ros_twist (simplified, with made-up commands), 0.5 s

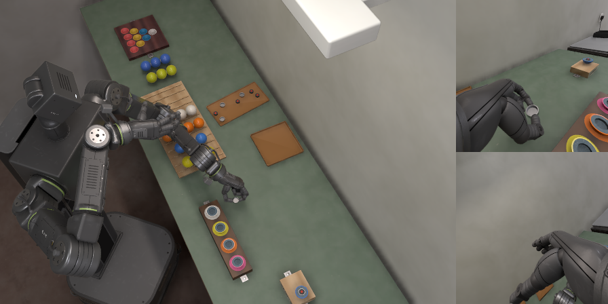R 346 112 585, 2 96 -28, 100 -3 -4, 81, tips 13 -10 103, 18 89 104, 3 90 105, -11 90 102, -24 88 86. L 544 139 97, 24 -48 -84, -89 -45 1, 9, tips 15 -24 90, 15 -53 92, 5 -37 56, -8 -35 50, -18 -34 45. Base. Camera 844 -605 1729, -21 48 -85, 94 34 -3

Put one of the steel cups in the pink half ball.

right_twist: {linear: {x: 0.000, y: -0.001, z: 0.000}, angular: {x: 0.00, y: 0.00, z: 0.00}}
right_gripper: {position: 0.081}
right_thumb: {thumb_x: 0.000, thumb_y: 0.000, thumb_z: 0.000}
right_index: {index_x: 0.000, index_y: 0.000, index_z: 0.000}
right_middle: {middle_x: 0.000, middle_y: 0.000, middle_z: 0.000}
right_ring: {ring_x: 0.000, ring_y: 0.000, ring_z: 0.000}
right_little: {little_x: 0.000, little_y: 0.000, little_z: 0.000}
left_twist: {linear: {x: 0.087, y: -0.223, z: -0.004}, angular: {x: 0.01, y: 0.00, z: -0.14}}
left_gripper: {position: 0.005}
left_thumb: {thumb_x: 0.000, thumb_y: 0.000, thumb_z: 0.000}
left_index: {index_x: 0.000, index_y: 0.000, index_z: 0.000}
left_middle: {middle_x: 0.000, middle_y: 0.000, middle_z: 0.000}
left_ring: {ring_x: 0.000, ring_y: 0.000, ring_z: 0.000}
left_little: {little_x: 0.000, little_y: 0.000, little_z: 0.000}
cmd_vel: {linear: {x: 0.000, y: 0.000}, angular: {z: 0.000}}
